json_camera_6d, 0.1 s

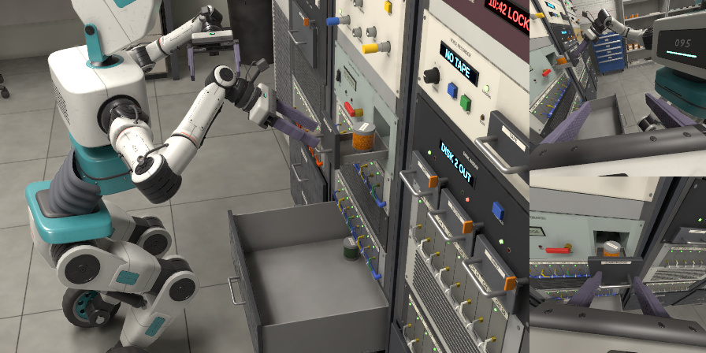R 116 -105 1672, 85 45 27, -2 53 -85, 74. L -151 -315 2100, 10 81 -58, -99 9 -4, 128. Camera 1471, -4 -85 -53
{"right": {"position": [0.116, -0.105, 1.672], "rotation": [0.527, -0.717, -0.457, -0.017, 0.529, -0.849], "gripper": 0.074}, "left": {"position": [-0.151, -0.315, 2.100], "rotation": [-0.022, -0.582, -0.813, -0.995, 0.094, -0.041], "gripper": 0.128}}

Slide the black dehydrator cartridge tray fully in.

{"right": {"position": [0.135, -0.107, 1.674], "rotation": [0.527, -0.716, -0.457, -0.017, 0.529, -0.848], "gripper": 0.074}, "left": {"position": [-0.151, -0.315, 2.100], "rotation": [-0.022, -0.582, -0.813, -0.995, 0.094, -0.041], "gripper": 0.128}}
